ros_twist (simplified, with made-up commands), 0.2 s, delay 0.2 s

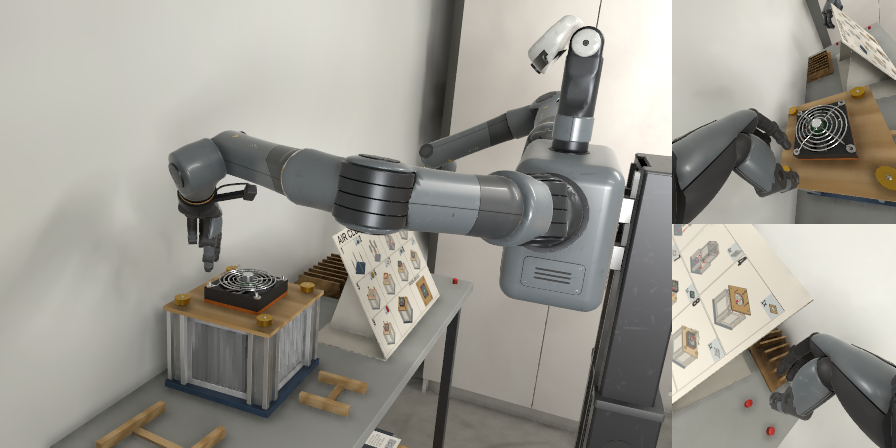R 465 -544 156, 0 0 -100, 90 43 0, 28, tips 17 25 123, 26 69 125, 6 69 124, -13 40 67. L 640 220 282, 0 0 -100, -47 88 0, 19, tips 17 -21 124, 26 -71 126, 6 -44 75, -13 -41 66. Base. Camera 62 1182 697, 32 -90 -29, -94 -35 6

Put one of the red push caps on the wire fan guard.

right_twist: {linear: {x: 0.003, y: 0.005, z: -0.187}, angular: {x: 0.00, y: 0.00, z: 0.00}}
right_gripper: {position: 0.028}
right_thumb: {thumb_x: 0.000, thumb_y: 0.000, thumb_z: 0.000}
right_index: {index_x: 0.000, index_y: 0.000, index_z: 0.000}
right_middle: {middle_x: 0.000, middle_y: 0.000, middle_z: 0.000}
right_ring: {ring_x: 0.000, ring_y: 0.000, ring_z: 0.000}
left_twist: {linear: {x: 0.000, y: 0.000, z: 0.000}, angular: {x: 0.00, y: 0.00, z: 0.00}}
left_gripper: {position: 0.020}
left_thumb: {thumb_x: 0.000, thumb_y: 0.000, thumb_z: 0.000}
left_index: {index_x: 0.000, index_y: 0.000, index_z: 0.000}
left_middle: {middle_x: 0.000, middle_y: 0.000, middle_z: 0.000}
left_ring: {ring_x: 0.000, ring_y: 0.000, ring_z: 0.000}
cmd_vel: {linear: {x: 0.000, y: 0.000}, angular: {z: 0.00}}
